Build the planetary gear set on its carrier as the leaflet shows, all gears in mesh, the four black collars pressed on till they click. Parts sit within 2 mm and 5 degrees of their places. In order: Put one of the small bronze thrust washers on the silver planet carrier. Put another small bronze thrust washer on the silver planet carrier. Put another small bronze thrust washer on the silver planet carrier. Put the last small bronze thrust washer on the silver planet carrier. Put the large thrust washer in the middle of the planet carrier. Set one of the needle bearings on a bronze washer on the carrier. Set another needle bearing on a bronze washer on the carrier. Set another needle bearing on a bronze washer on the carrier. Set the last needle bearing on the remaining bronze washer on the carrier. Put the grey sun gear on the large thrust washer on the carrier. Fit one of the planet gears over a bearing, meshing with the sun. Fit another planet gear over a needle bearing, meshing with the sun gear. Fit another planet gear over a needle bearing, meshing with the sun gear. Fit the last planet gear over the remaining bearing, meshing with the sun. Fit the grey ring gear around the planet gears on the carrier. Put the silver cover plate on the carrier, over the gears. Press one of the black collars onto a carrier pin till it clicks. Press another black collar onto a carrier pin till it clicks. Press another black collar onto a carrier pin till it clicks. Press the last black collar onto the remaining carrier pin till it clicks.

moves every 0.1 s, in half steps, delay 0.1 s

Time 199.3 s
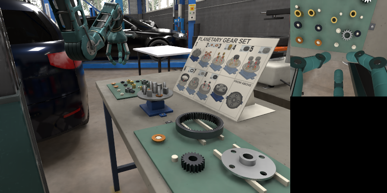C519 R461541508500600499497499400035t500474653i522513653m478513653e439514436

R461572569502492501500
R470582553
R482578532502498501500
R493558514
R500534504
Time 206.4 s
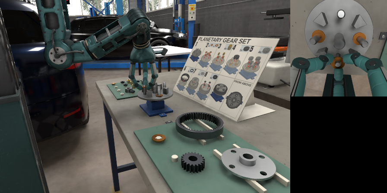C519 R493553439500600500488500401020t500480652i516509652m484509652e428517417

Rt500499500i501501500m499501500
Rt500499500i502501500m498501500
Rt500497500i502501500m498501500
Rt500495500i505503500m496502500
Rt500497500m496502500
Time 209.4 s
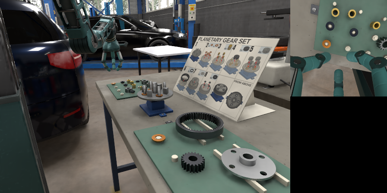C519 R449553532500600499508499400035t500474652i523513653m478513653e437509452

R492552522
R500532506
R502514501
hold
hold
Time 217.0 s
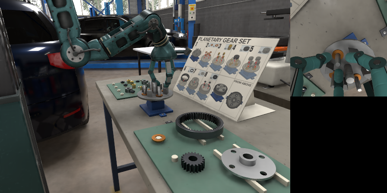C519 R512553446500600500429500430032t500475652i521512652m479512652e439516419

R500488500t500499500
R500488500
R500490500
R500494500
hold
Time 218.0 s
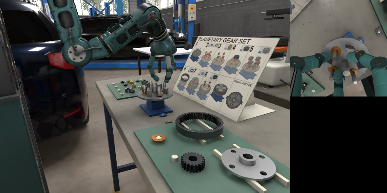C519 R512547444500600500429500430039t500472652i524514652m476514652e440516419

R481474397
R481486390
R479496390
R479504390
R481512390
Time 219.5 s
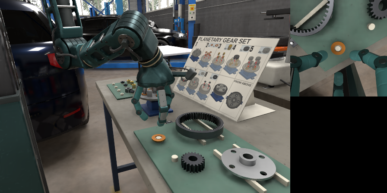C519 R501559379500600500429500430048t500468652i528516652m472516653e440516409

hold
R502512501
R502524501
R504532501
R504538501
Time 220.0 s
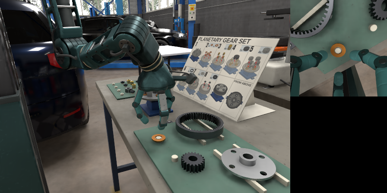C519 R501562379500600500429500430048t500468652i528516652m472516653e440516409

R502544501500498500500
R500548500
R500542500
R500532500
R500518500
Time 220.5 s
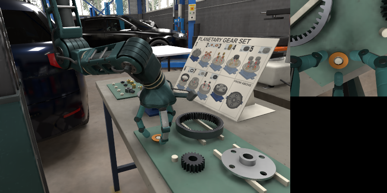C519 R502573379500600500429500429048t500468652i528516652m472516653e439516409

hold
hold
Rt500502500i498499500m502499500
Rt500505500i497498500m504498500
hold
Rt500505500i497498500m504498500
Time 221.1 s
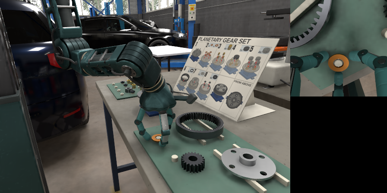C519 R502575379500600500429500429043t500471652i526515652m474515652e439516409

Rt500505500i497498500m504498500
R500502500i497498500m504498500
Rt500505500i497498500m504498500
Rt500502499i498499499m502499499
Rt500506497i493496497m507496497
Rt500510496i488493495m512493495
R500498500t500511496i487493494m513492494
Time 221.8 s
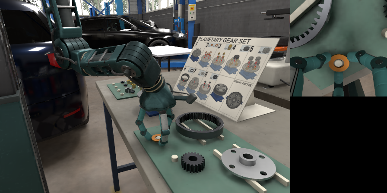C519 R502575379500600500429500429035t500475652i523513652m477513652e439516409

R500482500i488493495
R500460504
R500432522500504500500
R502412541500508500500
R501414565500508500500
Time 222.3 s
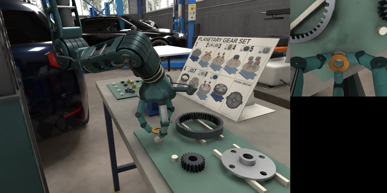C519 R502566381500600500429500430033t500476652i522513651m478513652e439516410

R501426584500508500500
R501442599502508501500
R502456603502510501500
R502466608502510501500
R502476610500508500500
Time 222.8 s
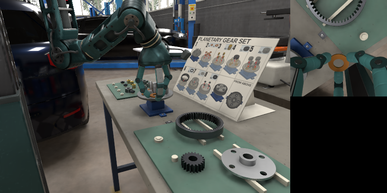C519 R502548403500600499423500436033t500476652i522513651m478512652e433517416

R503484612501508498500
R502494614503510499500
R502502610503510499500
R501512599502508501500
R501518571
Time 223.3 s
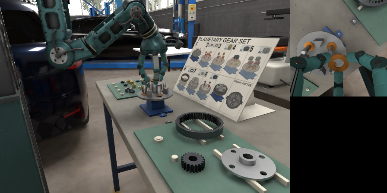C519 R502545433500600499418500443033t500476652i522513651m478512652e429517417

R502520539
R503514516
Ri489493495m511492495
hold
R498500499501500498500
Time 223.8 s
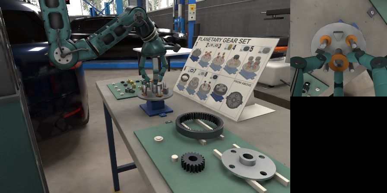C519 R503549443500600500417499444033t500476652i522513651m478512652e430517417

hold
Rt500511495i489492495m511492495
Ri489492495m511492495
R500502500i490492495m511492495
R502504501i489492495m511492495
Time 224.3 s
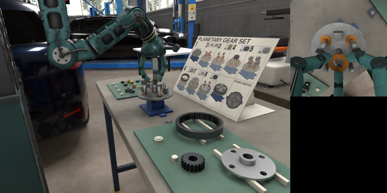C519 R503549443500600500417500444033t500476652i522513651m478513652e429517417

R502508501i489492495m511492495
R500510500i490492495m511492495
R500510500i490492495m511492495
R500508500i490492495m511492495
Ri490492495m511492495
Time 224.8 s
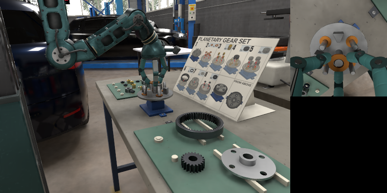C519 R503551443500600500417500444033t500476652i522513651m478513652e429517417

Ri490492495m511492495
Ri490492495m511492495
Ri490492495m511492495
Rt500508497i492494497m508494497
Rt500503499i497498499m503498499
Rt500499500i501500500m499500500
Rt500499500i501501500
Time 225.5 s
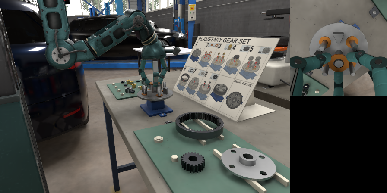C519 R503551443500600500417500444035t500475652i523513652m477513652e428517417

Rt500498500i501501500m499501500
Rt500498500i502501500m498501500
Rt500497500i503502500m497502500
Rt500497500i502501500
Rt500497500
Ri501501500m499501500
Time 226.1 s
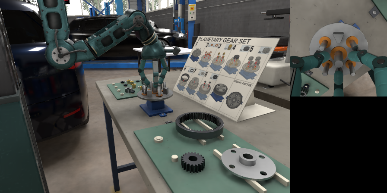C519 R503551443500600500417500444042t500471652i526515652m474515652e428517417

Rt500498500
R500494500
R500488500
R500486500m499500500
R500488500
R500492500
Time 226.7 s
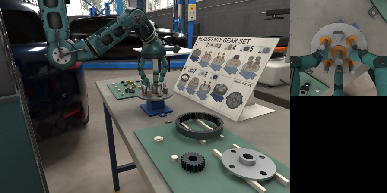C519 R503549443500600500417500444046t500468652i527516652m473516652e429517417

hold
hold
hold
R498490512t500505500i496498500m504498500
R494480528500496500500t500507500i494497500m506497500
R487478557500486500500t500503499i496498499m504497499
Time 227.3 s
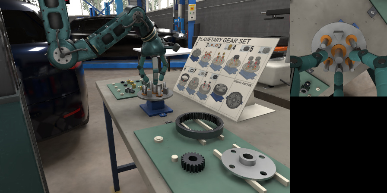C519 R502548444500600500417500444045t500469652i527515652m473516652e430517417

R482484583500476500500t500501500i499500500m501500500
R478490599499472502500t500504500i497498500m504498500
R477496602501470503500t500503501m503498501
R476504604502468501500t500504500
R477510602502468501500i498499499m503498499
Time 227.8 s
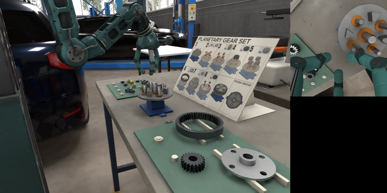C519 R498544465500600499430499429032t500476652i521512652m479512652e436516421

R477514602502468501500t500507497i492496497m508495496
R477520600502468501500t500501500i499500500m502499499
R478530599502468501500t500503499i496498499m505497498
R480540593502468501500t500497502i503502502m496502502
R483552579503470499500
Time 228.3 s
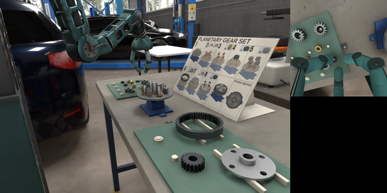C519 R491549492500600499454499411021t500480651i517510651m484509650e443515431

R488560562503476499500
R493554536502486501500t500499500
R497538514502494501500
R499520502
hold
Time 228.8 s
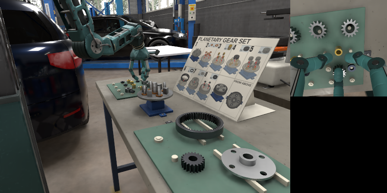C519 R488562506500600499471499404027t500478652i519511652m481511652e445513437

hold
hold
R503512499
R503524497
R503534499
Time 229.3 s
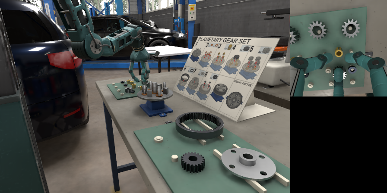C519 R488563506500600500471500404027t500478652i519511652m481511652e444513436

R502538501
R500534500
R500526500
R500514500
hold
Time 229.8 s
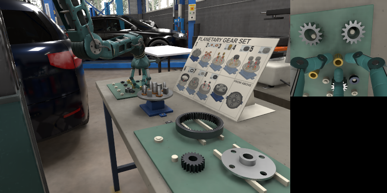C519 R488572506500600499471499404027t500478652i519511652m481511652e444513436

hold
Rt500503500i498499500m502499500
Rt500505500i496498500m504498500
hold
Rt500505500i496498500m504498500
Rt500505500i496498500m504498500
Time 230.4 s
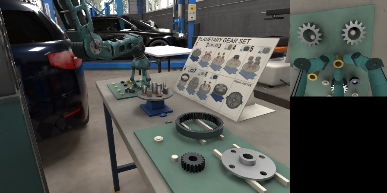C519 R489572506500600500471500404019t500483652i516509652m484509652e444513436

Rt500505500i496498500m504498500
Rt500502498i497498498m503498498
Rt500507496i491495495m509495495
Rt500512494i485491491m515491491
Rt500513494i484491491m516491491
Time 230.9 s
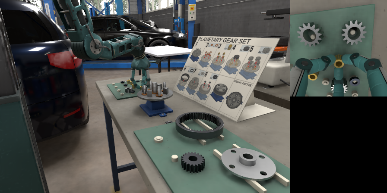C519 R489572506500600500471500404015t500485652i514508652m486508652e444513436

R500496500
R501480498
R502460494
R506434479
R509414459
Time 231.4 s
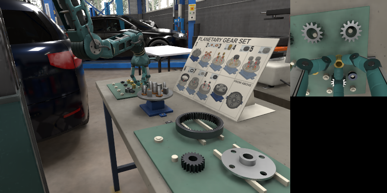C519 R489567505500600500471500404014t500486652i514508652m486508652e444513436

R515414437
R518424419
R522438408
R523452400
R524462396497498501500
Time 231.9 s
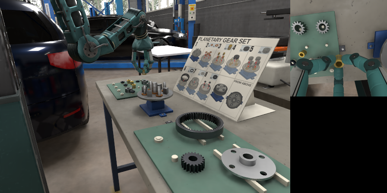C519 R493546486500600501471501404014t500486652i514508652m486508652e443515429

R526472392
R528480391
R527486388
R527494388498498499500
R527502388
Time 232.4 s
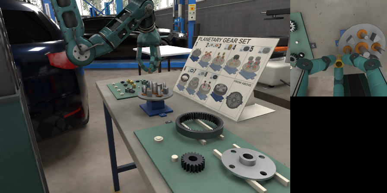C519 R500540457500600500472501404014t500486652i513508652m486508652e442516422

R525512394
R523520404
R517526432
R510524463
R503516486
